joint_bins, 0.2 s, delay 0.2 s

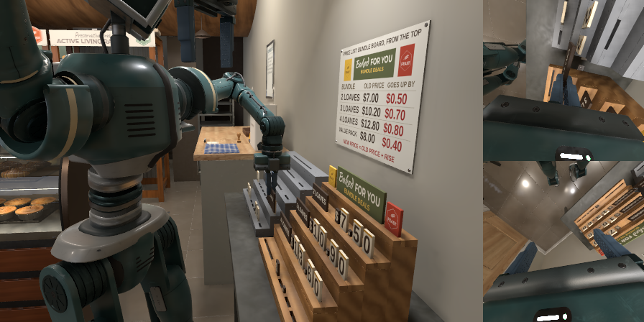R joints 144 29 -97 104 -39 98 -104, 301 -81 1343, 0 0 -100, 0 100 0, 110. L joints 34 102 -60 137 78 -66 -20, 252 375 976, 0 0 -100, 87 50 0, 5. Torso joints 491. Base. Camera 571 -542 1288, -41 89 -22, 91 42 0

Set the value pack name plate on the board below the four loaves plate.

128 128 128 128 128 128 128 255 122 95 123 133 90 114 159 0 128 128 128 128
